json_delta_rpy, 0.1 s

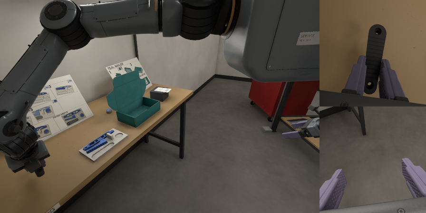R 210 -307 11, 65 35 -67, 57 -81 13, 94. L -35 809 84, 36 37 -86, 71 -71 0, 25. Base. Camera -428 342 509, 89 2 -46, 0 -100 -4

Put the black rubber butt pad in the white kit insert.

{"left": {"position": {"x": 5.9, "y": -6.6, "z": 0.0}, "rotation": {"roll": -0.2, "pitch": -0.1, "yaw": 4.0}, "grip": 0.00}}
